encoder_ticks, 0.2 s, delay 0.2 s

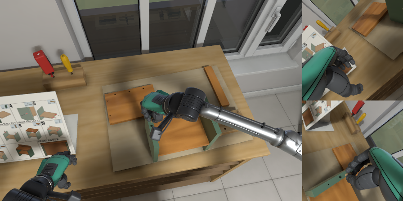R joints 118 23 -101 79 97 -58 23, 583 15 268, -1 0 -100, 82 58 -1, 0, tips 15 38 124, 24 54 126, 6 53 125, -10 40 65, -22 39 58. L joints 58 79 -43 117 76 -68 22, 486 306 185, 0 0 -100, -97 24 0, 52, tips 15 -13 125, 20 -80 126, 4 -80 125, -13 -80 121, -27 -83 110. Torso joints 279. Base. Camera 304 85 880, 49 -11 -87, -21 -98 1
3386,2312,899,2953,3154,1391,2313,0,15,38,124,24,54,126,6,53,125,-10,40,65,-22,39,58,2710,2948,1557,3375,2911,1277,2296,52,15,-13,125,20,-80,126,4,-80,125,-13,-80,121,-27,-83,110,279,0,0,2048

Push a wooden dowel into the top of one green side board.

3368,2314,890,2970,3129,1414,2332,0,15,39,124,24,53,125,6,53,125,-10,40,65,-21,39,59,2710,2948,1557,3375,2911,1277,2295,52,15,-13,125,20,-80,126,4,-80,125,-13,-81,121,-27,-83,110,279,0,0,2048
